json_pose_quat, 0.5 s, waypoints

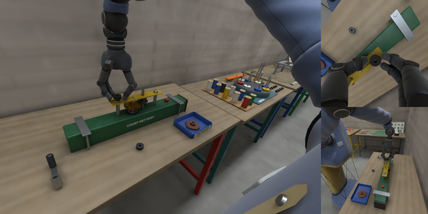R 675 -55 183, 0 0 -100, 71 70 0, 34, tips 0 -29 177, 15 27 178, -15 28 177. Camera 152 163 472, 65 -56 -51, -60 -79 11
{"arm": {"position": [0.675, -0.055, 0.183], "rotation": [0.001, 0.386, 0.923, -0.001], "gripper": 0.034, "thumb": [0.000, -0.029, 0.177], "index": [0.015, 0.027, 0.178], "middle": [-0.015, 0.028, 0.177]}}

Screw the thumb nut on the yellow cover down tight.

{"arm": {"position": [0.677, -0.055, 0.183], "rotation": [0.000, -0.088, 0.996, 0.000], "gripper": 0.036, "thumb": [0.000, -0.030, 0.177], "index": [0.015, 0.028, 0.178], "middle": [-0.015, 0.028, 0.178]}}
